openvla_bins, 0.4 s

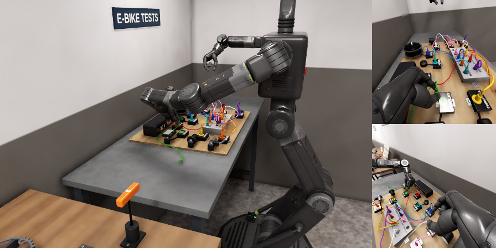R 155 -339 1761, 10 96 -24, -99 7 -14, 12, tips 15 28 124, 15 66 125, 6 43 74, -10 40 66, -21 39 59. L -44 -16 1493, 54 81 24, -11 35 -93, 1, tips 16 -36 124, 16 -58 125, 6 -45 62, -10 -43 56, -22 -42 50. Base. Camera 1421, -2 -94 -35

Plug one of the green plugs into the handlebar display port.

128 128 128 128 128 128 33 128 128 128 128 128 128 128 128 128 128 128 128 128 128 128 135 136 123 135 131 120 0 128 128 128 128 128 128 128 128 128 128 128 128 128 128 128 128 128 128
